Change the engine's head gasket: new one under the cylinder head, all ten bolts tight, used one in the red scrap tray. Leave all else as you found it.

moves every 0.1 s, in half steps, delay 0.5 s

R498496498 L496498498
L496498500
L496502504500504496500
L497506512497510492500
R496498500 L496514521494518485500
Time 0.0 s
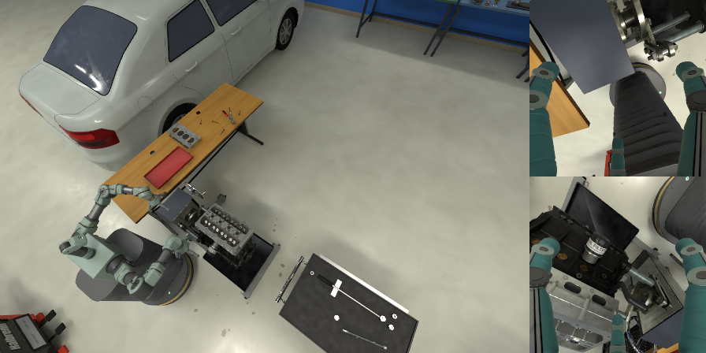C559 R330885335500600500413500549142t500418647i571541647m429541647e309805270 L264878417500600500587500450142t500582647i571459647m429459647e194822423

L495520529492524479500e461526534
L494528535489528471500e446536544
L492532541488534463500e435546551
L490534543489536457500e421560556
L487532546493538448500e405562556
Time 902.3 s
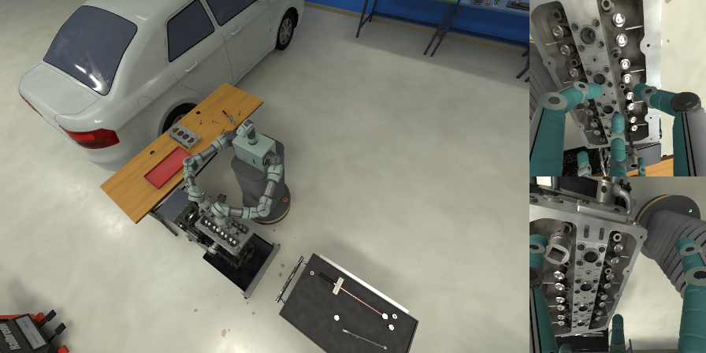C559 R365878410513599505576486564142t500408642i571541647m429541647e335826474 L392872372491598485476483404044t500530647i526485647m474485647e463840387

R436496525
R433496513t500488497
R469496495t500484495
R520498482t500493497
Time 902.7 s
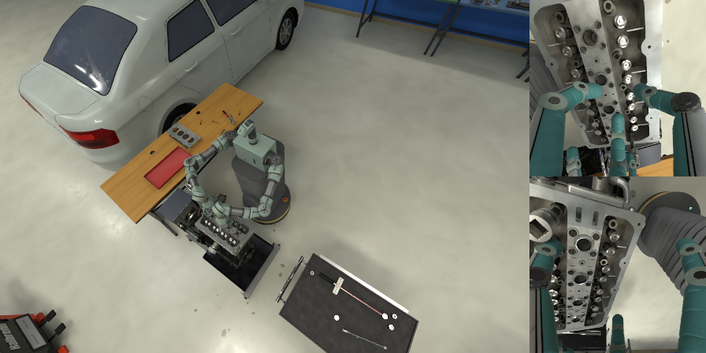C559 R367878412513599505575486564142t500422648i571541647m429541647e335826474 L393872372490598485476483404044t500530647i526485647m474485647e464840387

R558498474t500500499
R565496471t500503501
R564498479
R563500491t500510504
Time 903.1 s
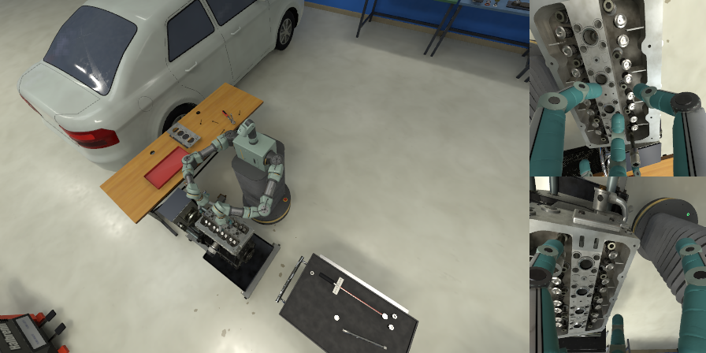C559 R357878416514599505575486565142t500419647i571541647m429541647e330827480 L393872372490598485476483405044t500530647i526485647m474485647e463840387

R525500509t500512506
R478498522t500506502
R447496532t500499500
R439496535t500498499
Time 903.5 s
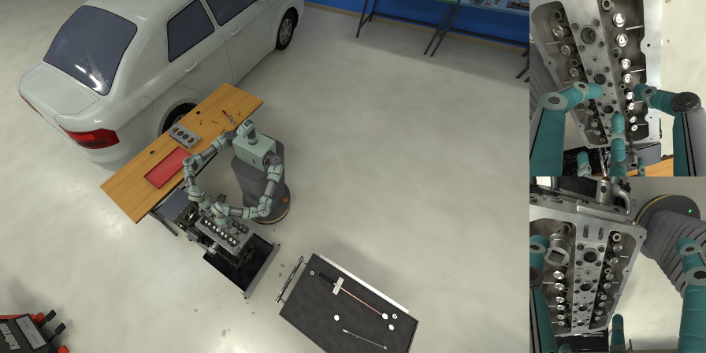C559 R363878411513599505576486564142t500409642i571541647m429541647e333826476 L392872372491598485476483404044t500530647i526485647m474485647e463840387

R434496527t500494498
R429496517t500488496
R444498506t500482494
R474498501t500490496
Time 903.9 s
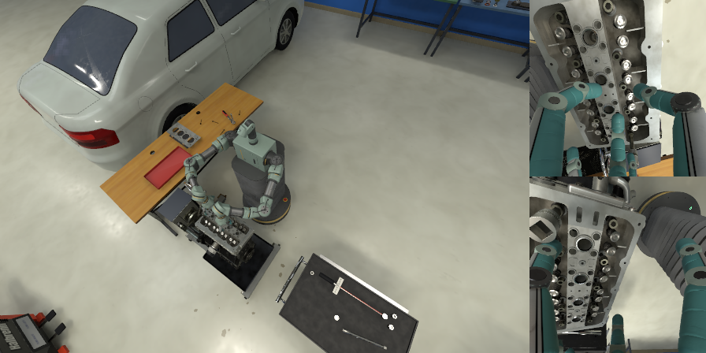C559 R366878412514599505575486565142t500424649i571541647m429541647e334826475 L393872372490598485476483404044t500530647i526485647m474485647e464840387

Rt500499500
Rt500503501
hold
hold
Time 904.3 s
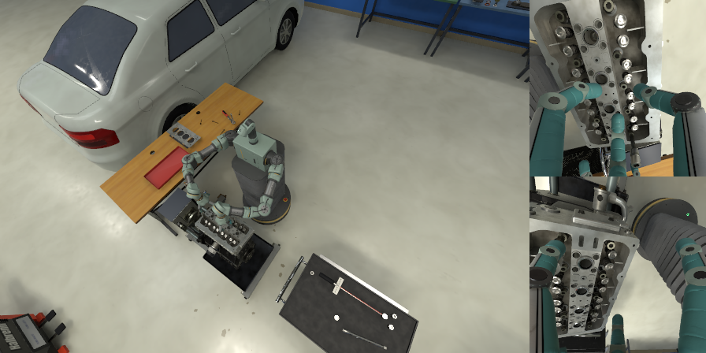C559 R357878416514599505575486565142t500420648i571541647m429541647e330827480 L393872372490598485476483405044t500530647i526485647m474485647e463840387

hold
R523500492
R546500481
R563498471
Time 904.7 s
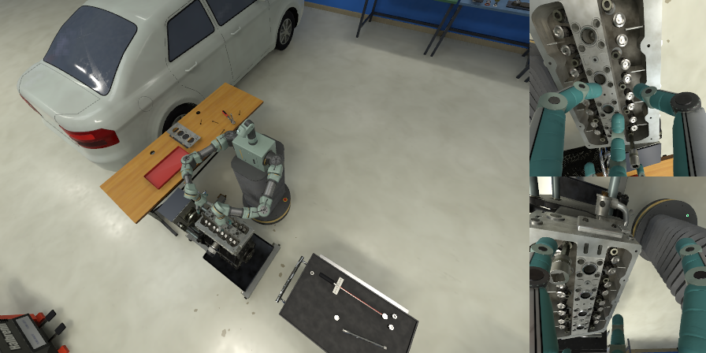C559 R355878416514599505575486564142t500417646i571541647m429541647e329826481 L393872372490598485476483404044t500530647i526485647m474485647e464840387

R563498469
R568498477t500503501
R567500489t500510504
R529500511t500514506
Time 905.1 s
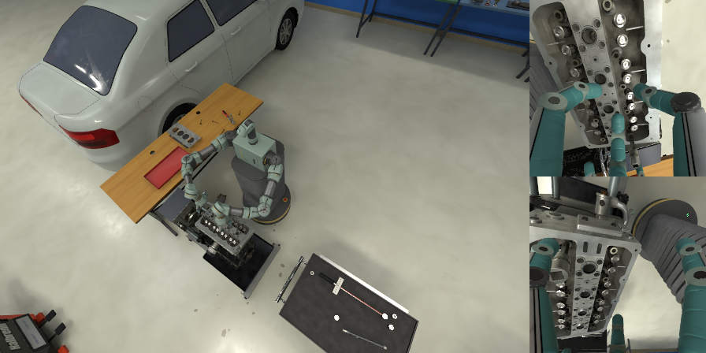C559 R358878414514599505575486564142t500418647i571541647m429541647e331826479 L392872372491598485476483404044t500530647i526485647m474485647e463840387

R480496524
R447496534t500501501
R439496535t500498500
R432498527t500493498
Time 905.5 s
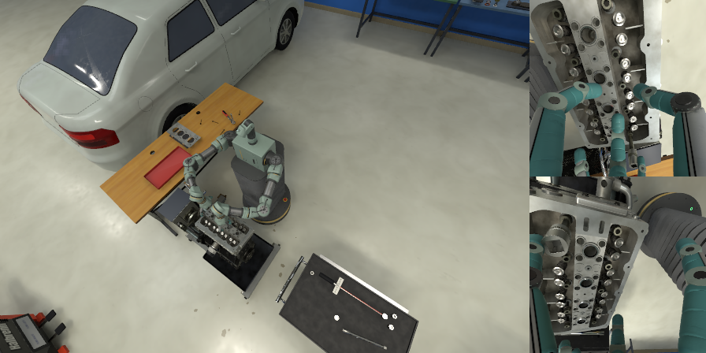C559 R366878410514599505576486564142t500409643i571541647m429541647e335826474 L392872372491598485476483404044t500530647i526485647m474485647e463840387

R433498513t500487495
R469498493t500482494
R520498480t500490496
R556496474t500499500
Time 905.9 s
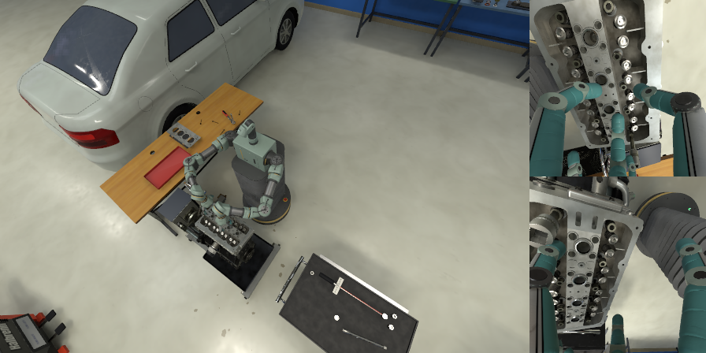C559 R366878413514599505574486565142t500426650i571541647m429541647e334826475 L393872372490598485476483404044t500530647i526485647m474485647e464840387

R563494471t500503501
R564496479t500506502
R563500491t500511504
R525500509t500513505
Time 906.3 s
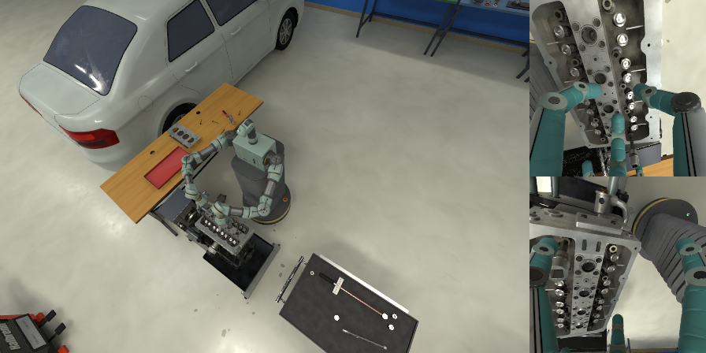C559 R357878415514599505575486564142t500415646i571541647m429541647e330827480 L392872372491598485476483404044t500530647i526485647m474485647e463840387

R478498522t500505502
R447496532t500499500
R439498535
R435498529t500494498
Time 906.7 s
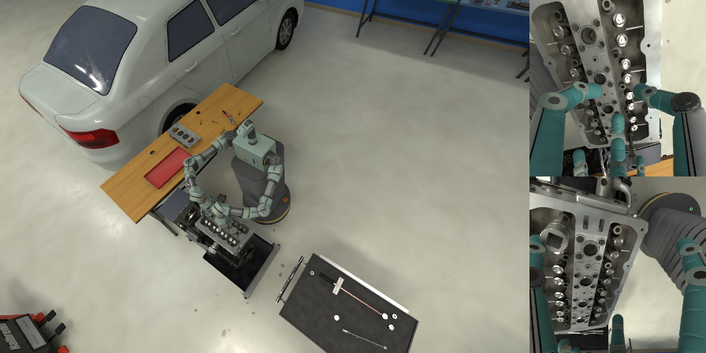C559 R366878410514599505575486564142t500412644i571541647m429541647e335826474 L392872372491598485476483404044t500530647i526485647m474485647e463840387

R433496517t500488496
R469496495t500483494
R520498480t500493497
R555498472t500501500
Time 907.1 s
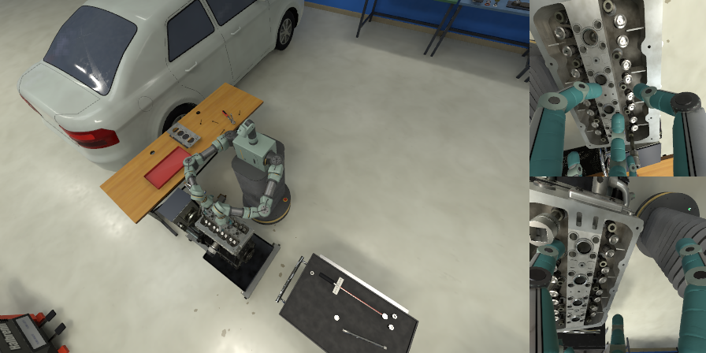C559 R365878414514599505574486566142t500428650i571541647m429541647e332826477 L393872372490598485476483404044t500530647i526485647m474485647e464840387

R563496471
R566496481
R565498491t500510505
R527500511t500513506
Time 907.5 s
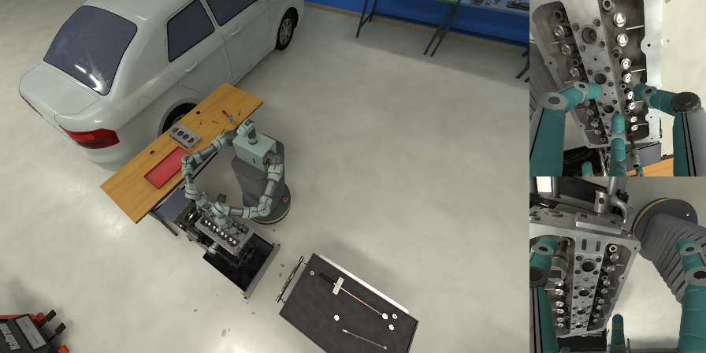C559 R357878415514599505575486564142t500415646i571541647m429541647e330826480 L392872372491598485476483404044t500530647i526485647m474485647e463840387

R478498522t500507503
R445498532t500500499
R439498535
R432498527t500493498
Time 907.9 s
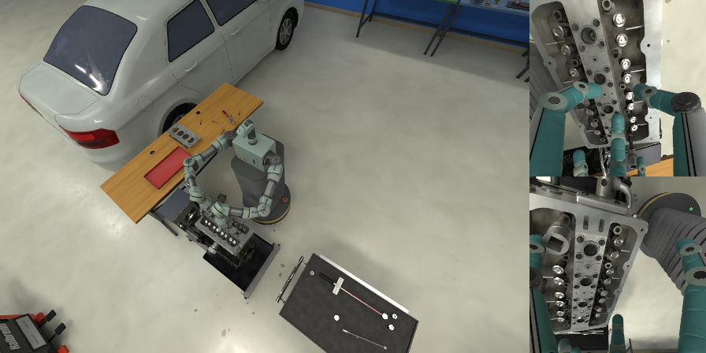C559 R368878410514599505575486564142t500414645i571541647m429541647e336825473 L393872372491598485476483404044t500530647i526485647m474485647e464840387

R433496515t500486496
R467498493t500481494
R520500480
R555498472t500499500
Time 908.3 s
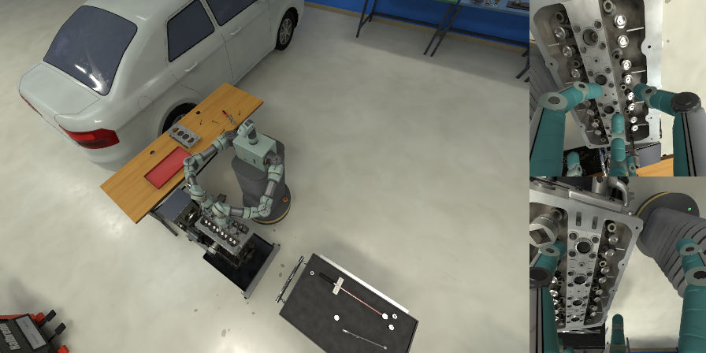C559 R366877413514599505574486565142t500427649i571541647m429541647e334826475 L393872372490598485476483404044t500530647i526485647m474485647e464840387

R566496473t500503502
R566494481t500506503
R564498493t500511505
R525500509t500515506
